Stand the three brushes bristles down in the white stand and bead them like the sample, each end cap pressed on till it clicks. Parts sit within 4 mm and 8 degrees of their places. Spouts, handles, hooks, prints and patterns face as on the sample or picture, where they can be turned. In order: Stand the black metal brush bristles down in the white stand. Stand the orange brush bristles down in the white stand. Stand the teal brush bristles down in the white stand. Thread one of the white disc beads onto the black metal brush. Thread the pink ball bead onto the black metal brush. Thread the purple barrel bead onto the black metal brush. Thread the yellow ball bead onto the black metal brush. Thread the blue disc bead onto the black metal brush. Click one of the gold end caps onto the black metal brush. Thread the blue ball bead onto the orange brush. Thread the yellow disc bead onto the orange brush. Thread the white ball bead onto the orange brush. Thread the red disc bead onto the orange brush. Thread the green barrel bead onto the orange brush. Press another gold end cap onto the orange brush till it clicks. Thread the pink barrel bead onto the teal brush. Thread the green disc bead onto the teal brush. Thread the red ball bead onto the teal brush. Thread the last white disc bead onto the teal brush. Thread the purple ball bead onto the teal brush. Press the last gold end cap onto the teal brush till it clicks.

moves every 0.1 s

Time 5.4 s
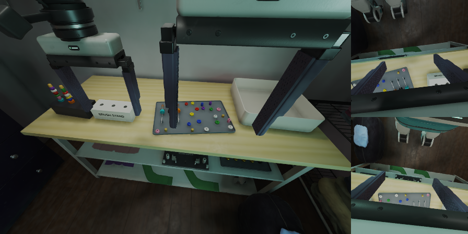C544 R519541287500600500401500512128e591487269 L460558316500600500401500512128e394503284

hold
B505500499
B516500495
B531500490
B545499486
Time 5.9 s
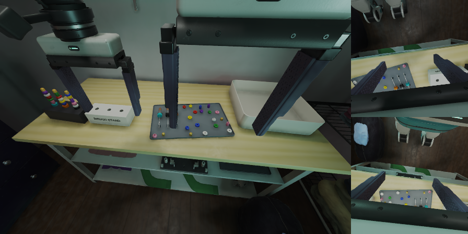C544 R519541287500600501401500512128e590487267 L460558316500600500401500512128e393503281

B553499483
B555499483
B552499484
B545500486
B533500489
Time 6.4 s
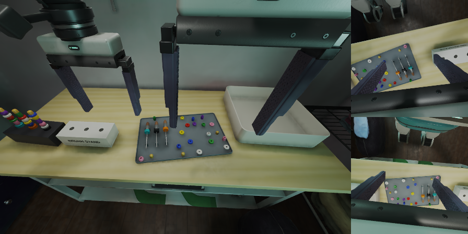C545 R519542287500600500401500512128e590487267 L460558316500600500401500512128e393503281

B517500494
hold
hold
hold
hold
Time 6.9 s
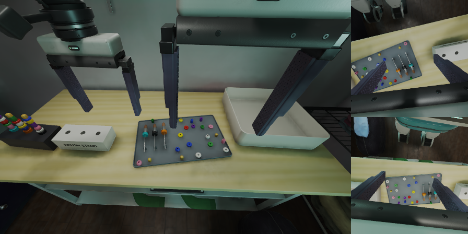C544 R519541287500600500401500512128e591487269 L460558316500600500401500512128e394503284

hold
hold
hold
R507500496 L502507503503499500460
R516500492 L505517507506498500460
R528500485 L510529512511497500460
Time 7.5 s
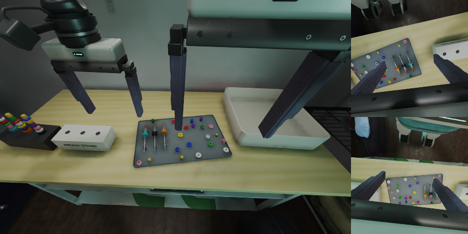C544 R522541285500600500401500512128e594488267 L461561317500600504401500510128e393504284

R538500479 L513539518516496500500
R544500475e540510473 L514545520518495500500
R546500474e540512469 L514546520518495500460
R546500474e539517469 L514545520518495500460
R546500474e536520468 L515545520519495500460
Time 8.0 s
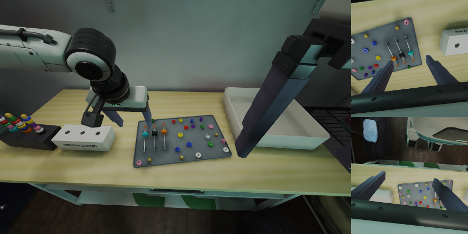C544 R545542272499600501401499512128e615495253 L469585328497593535400497500088e398509290

R546499474e533523467 L515545520519495500460
R546499474e531526465 L514544520519496500460
R546500475 L513543519518496500460
R542500477e522524461 L513540518517495500474
R532500482e513512461 L510530514514496499500
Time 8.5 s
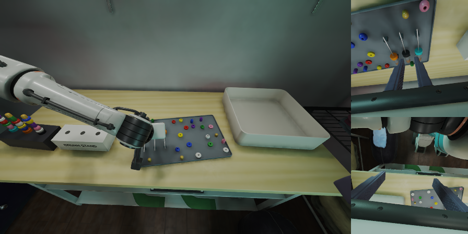C544 R569542258499600501401499512128e631509232 L476609338493577564400498491022e415522304

R520499488e506503467 L506519509509498499500
R509499494e502499480 L502509504505499500500
L500503502
hold
hold
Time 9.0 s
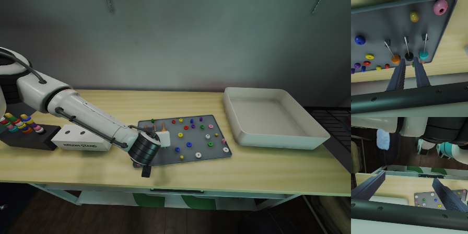C544 R575542255499600500401499512128e633510223 L478614340492570571401500489022e421528307

hold
hold
L500504500
L500510500
L500516500e505509502
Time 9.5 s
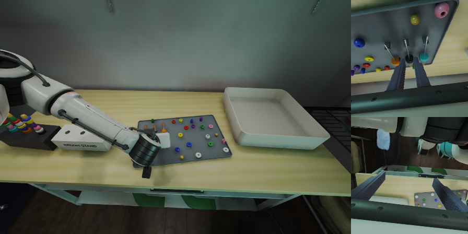C544 R575541255500600500401500512128e633510223 L478617341492570571401500489022e421529307

L500518501e505510502
L500515501e505509502
L500510500
L500505499
hold
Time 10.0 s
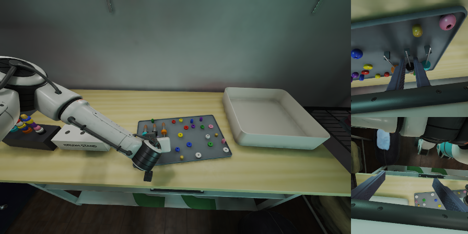C544 R575542255500600500401500512128e633510223 L478623341492570571401500489022e423533308

L500500500
L500500500500500500478
hold
hold
hold
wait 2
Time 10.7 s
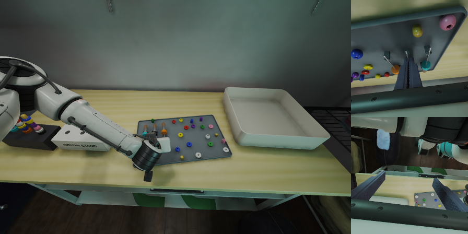C544 R575541255500600500401500512128e633510223 L478623341492570571401500489002e423533308

L500491500
L499483500
L495478500498502502500
L490477500496505504500e484475492
L483481500494508507500
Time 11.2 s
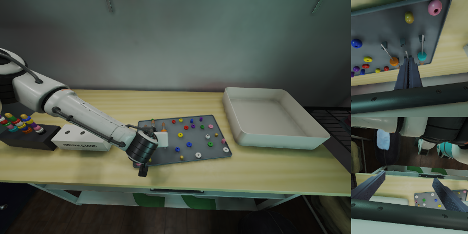C544 R575542255500600500401500512128e633510223 L476615341492572569400497493002e418526306

L479486499493511510500e473482486
L477489499492512512500e470490485
L476489500491512512500e473490484
L477489500491512511500e474493484
R501500500 L476489499492512512500e475494484
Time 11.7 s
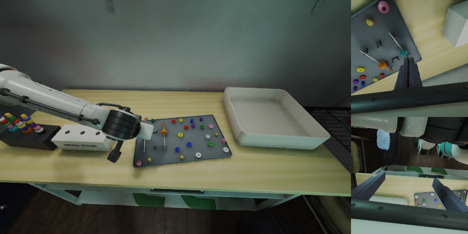C544 R575541255500600500401500512128e633510223 L464608340491581559404477517002e403519298

L476490499492512512500
L476489499492512512500e481495485
L476489500491512512500e481500486
L475489500491512512500
L475489500492512512500
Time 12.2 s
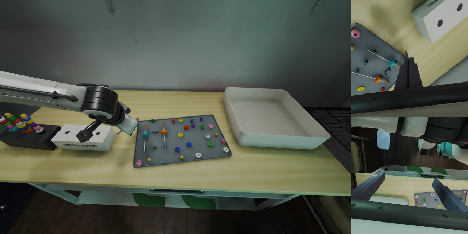C544 R575541255500600500401500512128e633510223 L450601340485587548418462543002e393516289

R500500500 L475488499492513512500
L475488499491513512500
L475489500491512512500e489502491
L475489500492512512500
L475489499492512512500
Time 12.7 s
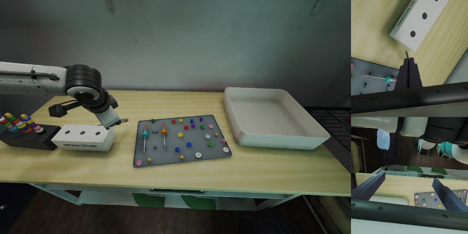C544 R575541255500600500401500512128e633510223 L436595340476589538441455567002e387515283

L475488499492512512500
L474489500491512512500
L474490500491512511500
L474491500492512511500
L473492500492513512500e494505495
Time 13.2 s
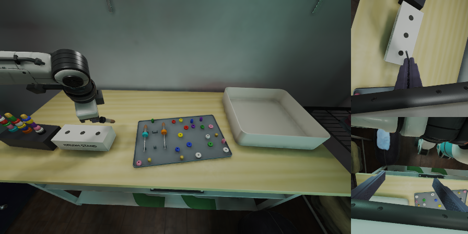C544 R575541255500600500401500512128e633510223 L422589340465588531468458585002e384514279

L473492501492513512500
L472494500491512512500
L472494500492512512500
L473495501492512512500
L473495501492512512500
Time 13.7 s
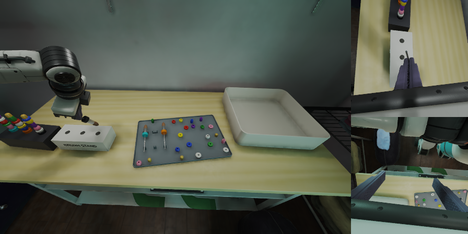C544 R575541255500600500401500512128e633510223 L407586340452584527498468595002e381516277

L472496501491512511500
L472497501491512511500
L472498501492512512500e493509494
L473499501492513512500
L473499501492512511500
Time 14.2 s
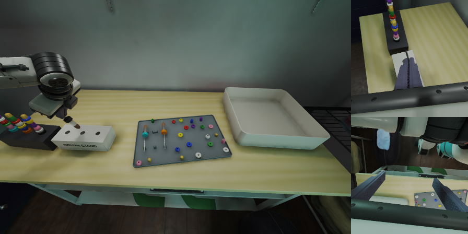C544 R575542255500600500401500512128e633510223 L392585341441576526526487596002e377519273

L475498501492511511500
L481499501494509508500e494508493
L488499500497506505500e495508494
L494500500499503503500e498505498
Le500503501
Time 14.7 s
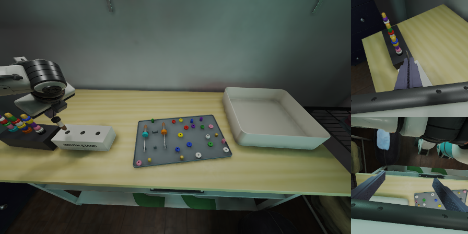C544 R575541255500600500401500512128e633510223 L383584341435571529540500592002e374522270

L500500500
hold
L500501500
L500505500
L500510500
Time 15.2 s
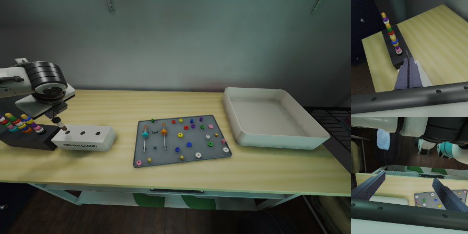C544 R575542255500600500401500512128e633510223 L383585341435571529540500592002e374523270

L500514500
L500515500e500509503
L500517500e500510503
L500519500
L501521500
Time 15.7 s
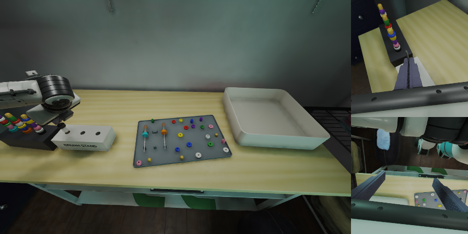C544 R575542255500600500401500512128e633510223 L383594341435571529540500592002e374527271

L500522500
L500518500e500508502
L500511500500500500520e500509502
Le499506500
L500501499
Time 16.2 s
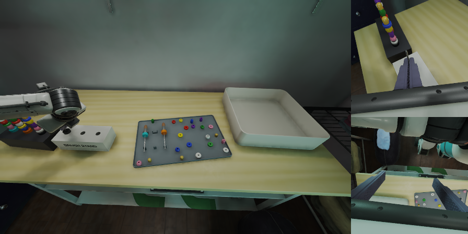C544 R575542255500600500401500512128e633510223 L383602341435570528540500592002e375531273

hold
L500500500
hold
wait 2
L500491500
L500481500
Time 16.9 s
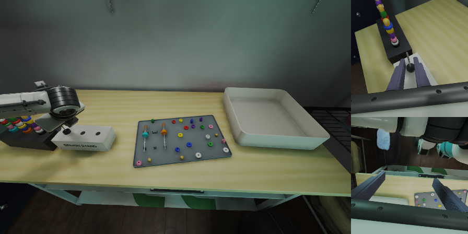C544 R575542255500600500401500512128e633510223 L383599341435570529540500592022e375531272

L501466500
L502456500
L507456500501498498500
L514466500503495496500
L522485500505492493500e508489510
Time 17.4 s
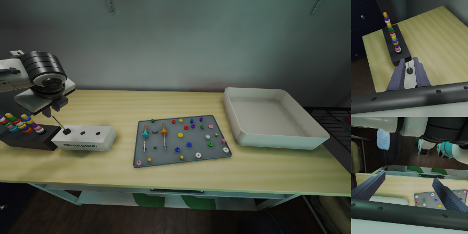C544 R575542255500600500401500512128e633510223 L387579341437573528536495593022e374526271

L527503500507489490500e509492512
L528511500508487489500
L528512500509487489500
L529511500509488488500
L529511499508488488500
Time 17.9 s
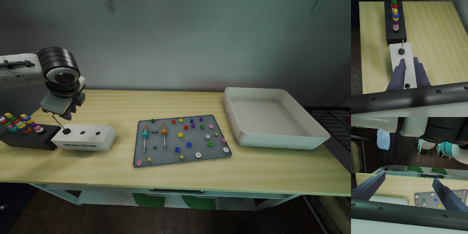C544 R575541255500600500401500512128e633510223 L403584341447581527510475596022e379524277

L529511500508488488500
L529512501509488489500
L529512500508488489500
L529511500508488488500e507499508
L529510500509488488500
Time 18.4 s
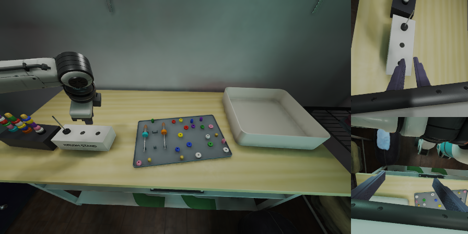C544 R575541255500600500401500512128e633510223 L419591341459587529481461590022e382525282

L529510501509488488500
L529511501508488488500
L529511501508488488500
L529510501509488488500
L529510501509488488500
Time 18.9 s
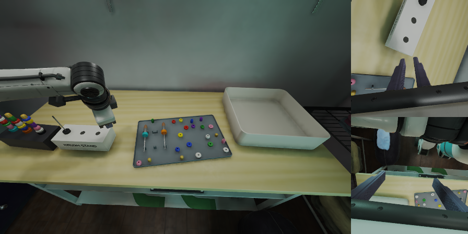C544 R575541255500600500401500512128e633510223 L434596341471589535454455577022e386527286

L528510501508487489500
L528510501508487489500
L529510502509488488500
L529509502509488488500e509504509
L528509501508488488500
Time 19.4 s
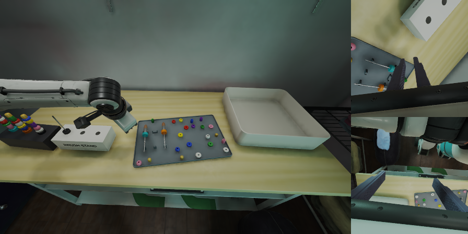C544 R575541255500600500401500512128e633510223 L451602342482588544426458553022e391531292

L528509501508488488500
L528510501509488488500
L528509502509488489500
L528509502508488489500
L528509502508488488500
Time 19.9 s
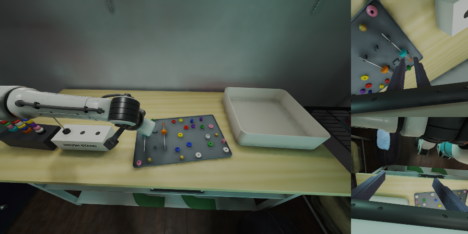C544 R575541255500600500401500512128e633510223 L467607342489583554409470528022e399537298

L528509501509488488500
L528509501509488488500e521514511
L528509502509488488500e525514511
L527509502509488489500
L526509501508488489500
